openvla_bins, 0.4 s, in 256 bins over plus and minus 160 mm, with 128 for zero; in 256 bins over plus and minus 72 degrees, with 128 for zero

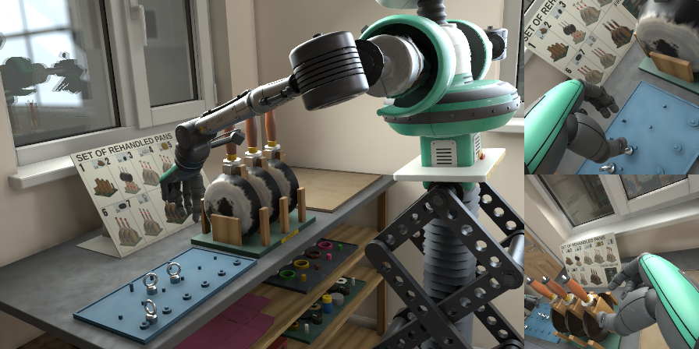R 193 -271 1450, -47 67 -58, -82 -10 56, 21, tips 14 22 125, 15 72 126, 6 43 74, -10 40 66, -22 39 59. L -159 85 1058, 5 97 25, 54 18 -82, 37, tips 15 -21 124, 24 -73 125, 6 -73 125, -10 -40 66, -21 -39 60. Base. Camera 490, -6 -97 -25

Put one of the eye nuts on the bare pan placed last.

128 128 128 128 128 128 56 128 128 128 128 128 128 128 128 128 128 128 128 128 128 128 121 176 117 126 103 122 99 128 128 128 128 128 128 128 128 128 128 128 128 128 128 128 128 128 128
